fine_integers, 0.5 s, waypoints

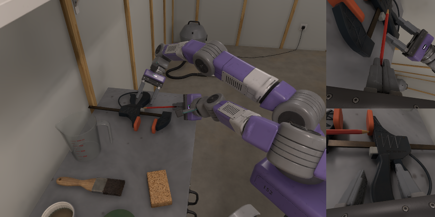R 229 -707 35, 70 29 -66, 64 -67 38, 56. L 174 -548 70, 8 -85 -52, -34 -52 79, 5. Camera 631 32 685, -43 -63 -65, -82 57 -2
22865,-70687,3500,25171,12526,12804,5587,17353,-54754,6998,21105,-3205,2895,535

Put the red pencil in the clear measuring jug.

22495,-69283,8233,26084,11759,12959,5587,23881,-52598,8612,19367,-5335,6894,0
